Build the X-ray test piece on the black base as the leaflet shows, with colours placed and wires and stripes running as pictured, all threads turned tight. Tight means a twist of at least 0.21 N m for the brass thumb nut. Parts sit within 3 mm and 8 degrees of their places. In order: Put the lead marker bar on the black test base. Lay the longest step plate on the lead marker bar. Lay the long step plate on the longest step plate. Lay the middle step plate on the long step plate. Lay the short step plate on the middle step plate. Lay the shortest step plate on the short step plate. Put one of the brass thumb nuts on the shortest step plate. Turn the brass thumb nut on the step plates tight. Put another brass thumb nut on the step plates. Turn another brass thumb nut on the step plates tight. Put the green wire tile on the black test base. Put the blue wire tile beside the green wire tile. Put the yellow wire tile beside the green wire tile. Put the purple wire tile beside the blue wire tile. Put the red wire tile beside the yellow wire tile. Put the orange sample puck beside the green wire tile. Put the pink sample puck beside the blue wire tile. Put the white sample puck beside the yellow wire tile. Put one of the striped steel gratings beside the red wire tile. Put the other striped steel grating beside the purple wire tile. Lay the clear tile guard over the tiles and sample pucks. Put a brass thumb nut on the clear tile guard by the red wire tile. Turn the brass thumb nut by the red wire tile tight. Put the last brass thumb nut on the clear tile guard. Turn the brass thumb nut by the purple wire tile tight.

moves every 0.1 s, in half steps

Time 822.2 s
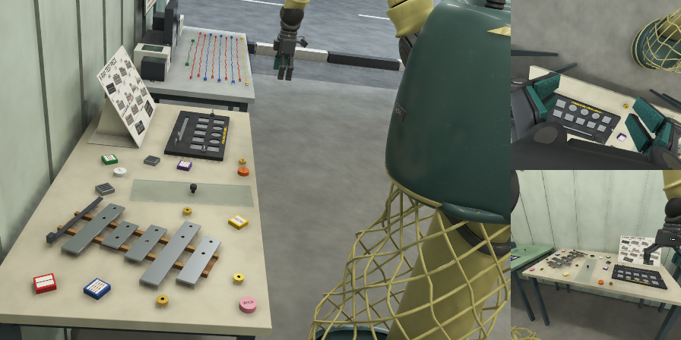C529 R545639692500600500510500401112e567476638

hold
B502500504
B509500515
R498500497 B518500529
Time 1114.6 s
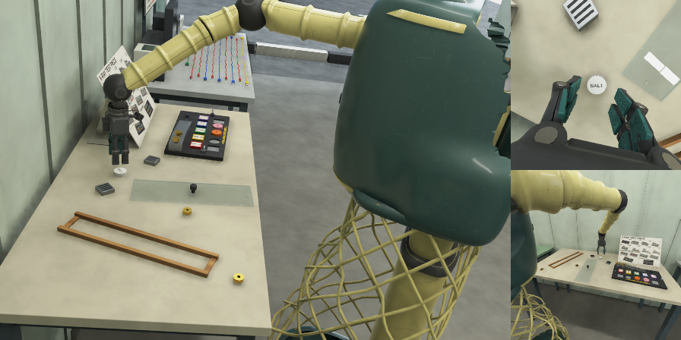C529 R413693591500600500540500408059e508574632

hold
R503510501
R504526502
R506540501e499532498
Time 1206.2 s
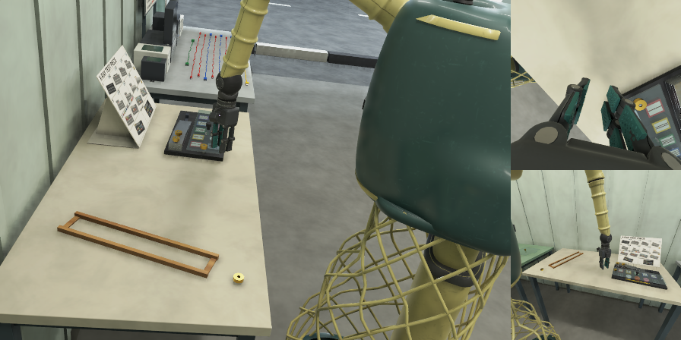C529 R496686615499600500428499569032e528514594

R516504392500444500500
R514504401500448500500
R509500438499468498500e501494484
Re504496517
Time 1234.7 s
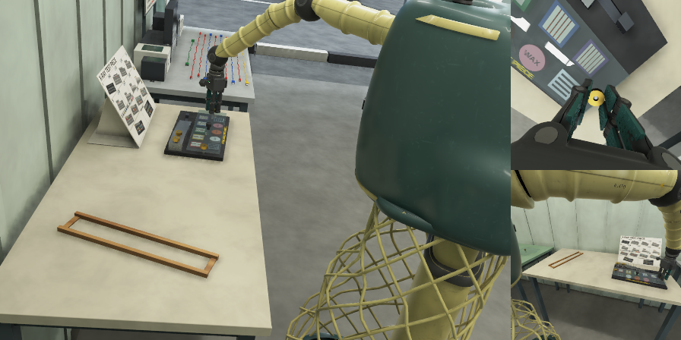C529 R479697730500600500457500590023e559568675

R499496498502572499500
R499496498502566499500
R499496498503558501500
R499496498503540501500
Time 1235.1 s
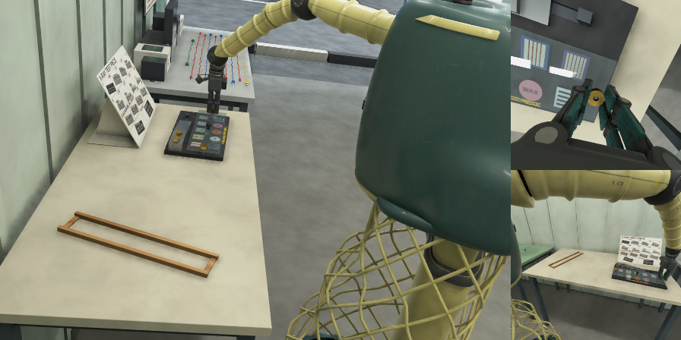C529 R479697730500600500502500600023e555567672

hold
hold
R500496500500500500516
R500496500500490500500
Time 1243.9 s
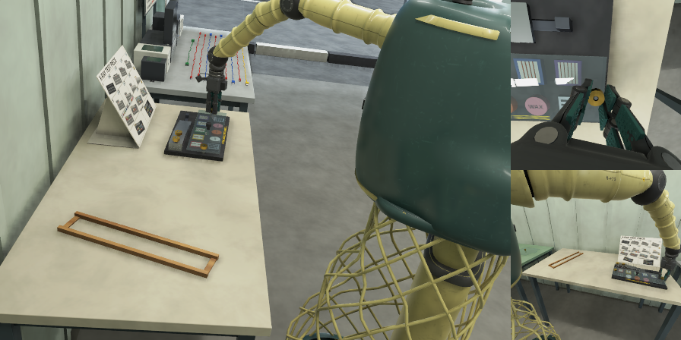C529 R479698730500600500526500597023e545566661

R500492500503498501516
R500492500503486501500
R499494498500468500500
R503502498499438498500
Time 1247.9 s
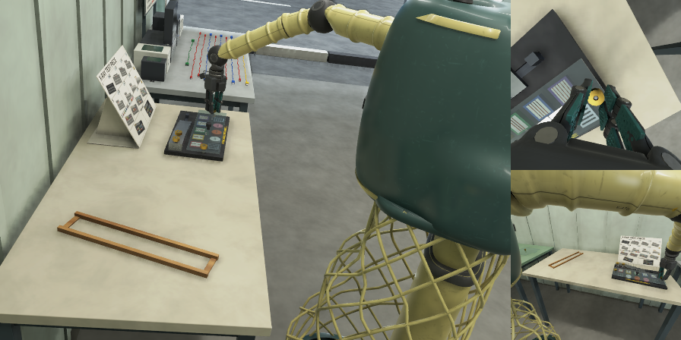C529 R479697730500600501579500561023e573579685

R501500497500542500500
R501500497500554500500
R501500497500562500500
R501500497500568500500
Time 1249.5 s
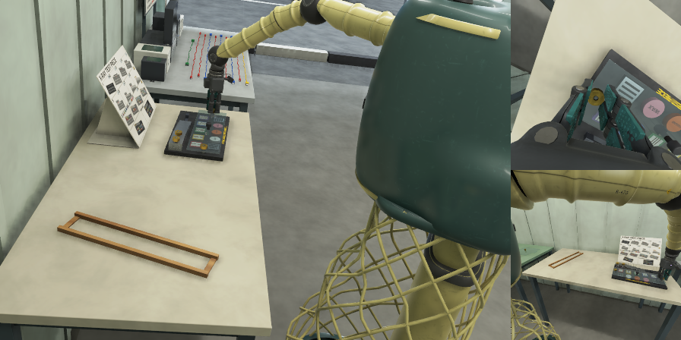C529 R479697730500600500522500403023e564571679

R499498498502570499500
R499498498500568500500
R500498500501568502500
R500498500501570502500
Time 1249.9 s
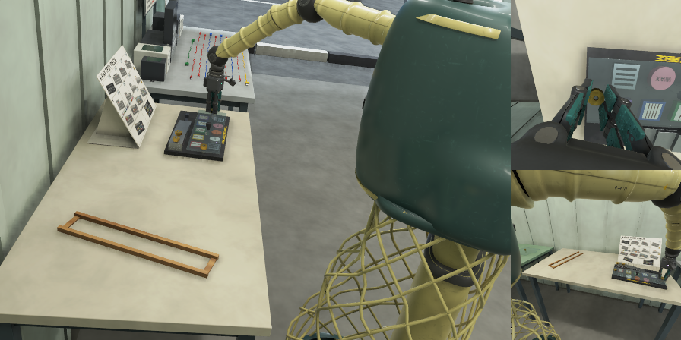C529 R479697730500600500471500404023e561569677

R500498500500570500500
R499498498500570500500
R499498498500570500500
R499498498501570502500
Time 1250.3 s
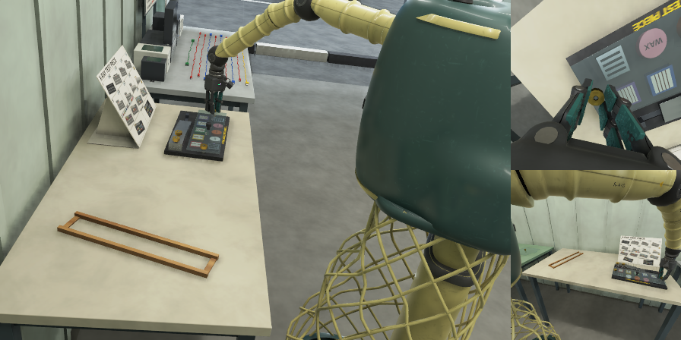C529 R479697730500600500426500432023e558568674

R499496498501570502500
R500496500500570500500
R500496500500568500500
R499496498502562499500
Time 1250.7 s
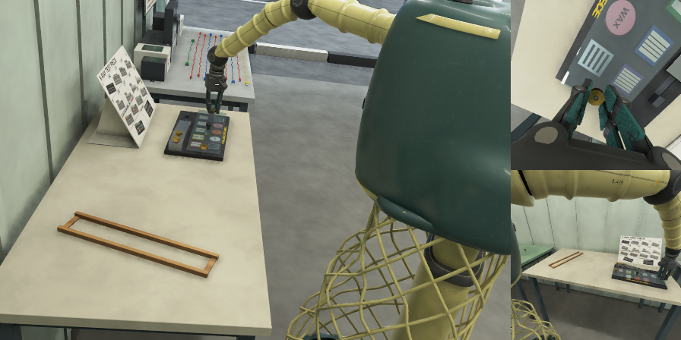C529 R479697730500600500404500472023e555566671

R499496498502554499500
R499496498501552502500
R499496498501552502500
R500496500501552502500
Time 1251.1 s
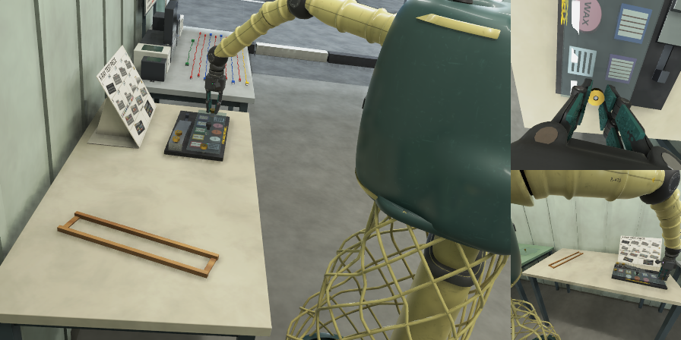C529 R479697730500600501401500512023e552566668

R499496498500554500500
R499496498500554500500
R499496498501550502500
R499496498501536502500
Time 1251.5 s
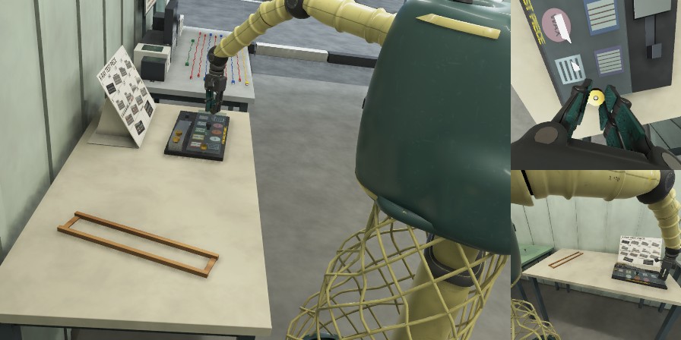C529 R479697730500600501414499552023e549565666

R500496500500524500500
R499496498500520500500
R499496498502520499500
R499498498500494500500
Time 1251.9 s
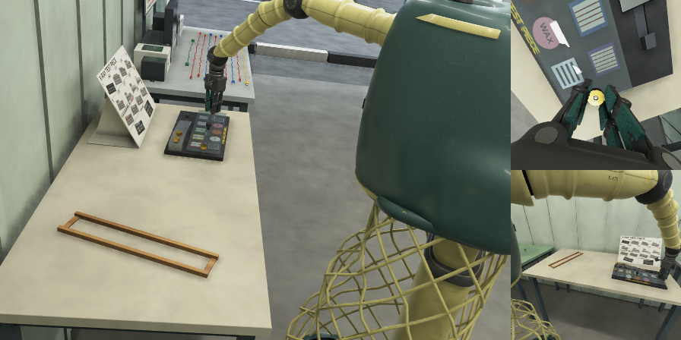C529 R479697730500600501421500561023e548565665

hold
R502498499
hold
hold
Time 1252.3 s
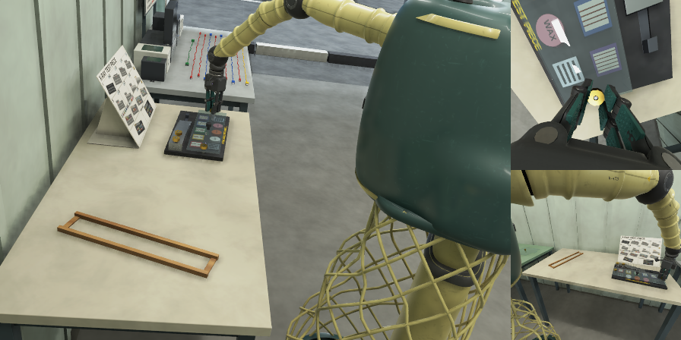C529 R479697730500600500418500557023e549565665

R499498498500498500510
R499498498500498500509
hold
hold
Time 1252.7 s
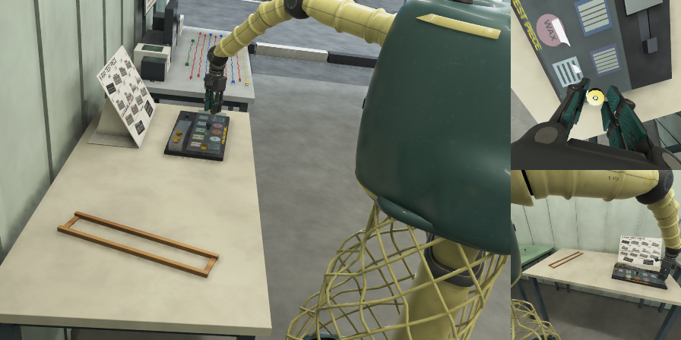C529 R479697730500600500418500557032e549565665

R502500499
hold
hold
hold
R499484498
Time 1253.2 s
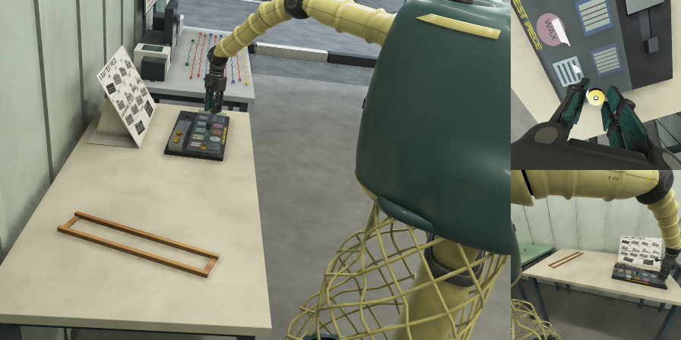C529 R479697730500600500417500556032e549566665

R499468498
R501444497
R502428496500500500503
R502410496
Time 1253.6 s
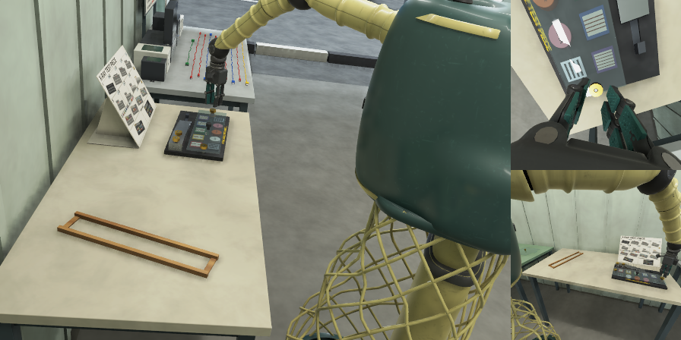C529 R479687730500600500417499556035e550556665

R507404493500500500510
R518410480
R533422467499500498518
R548444453
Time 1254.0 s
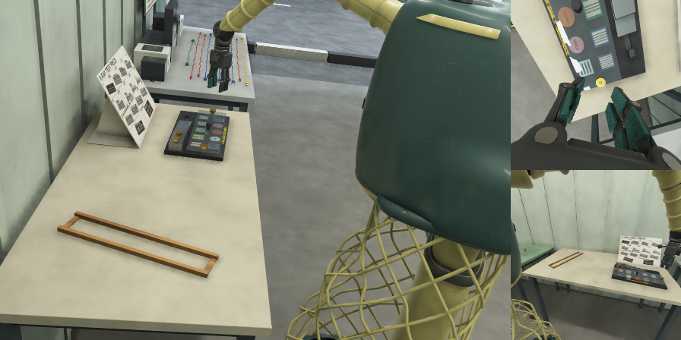C529 R483668726499600501417499556056e553536662

R556464444499500498520e530416487
R556484447
R549494454499500498506
R533500467
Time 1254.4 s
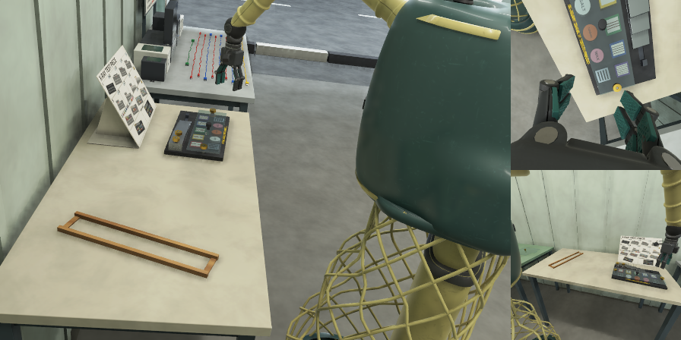C529 R495663715499600501417499556080e559520659

R520500479
hold
R503500498
hold
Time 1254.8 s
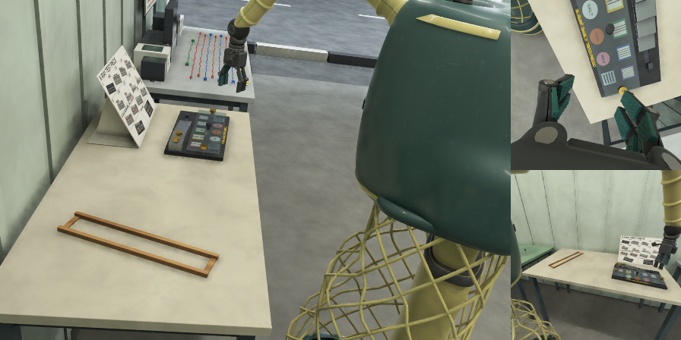C529 R497663713500600500417500556080e559518658

hold
hold
hold
R501500497
R499502498
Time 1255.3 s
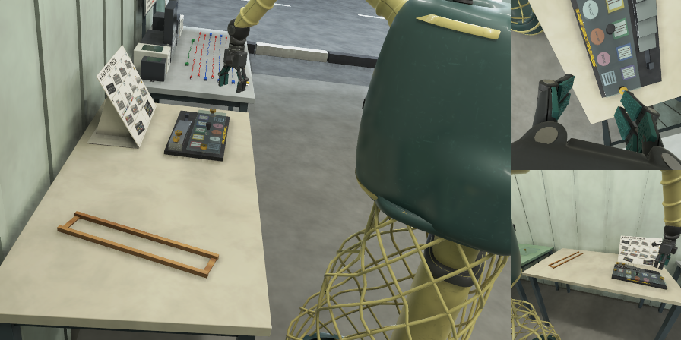C529 R497663713500600500417500556080e559518659

R500502500
hold
hold
hold
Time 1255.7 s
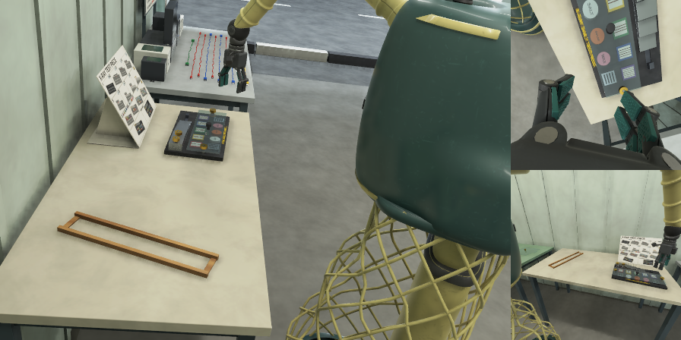C529 R497664713500600500417500556080e559518659

hold
hold
hold
hold
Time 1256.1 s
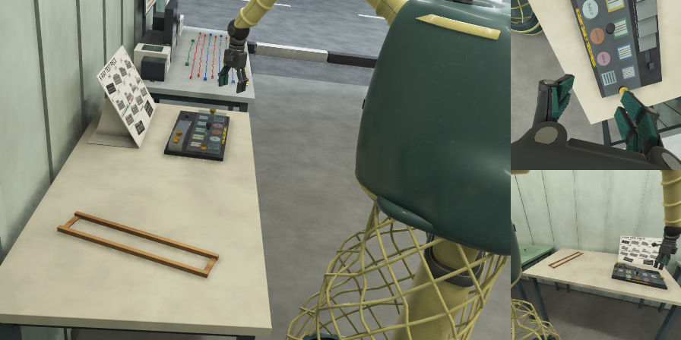C529 R497664713500600500417500556080e559518659

done
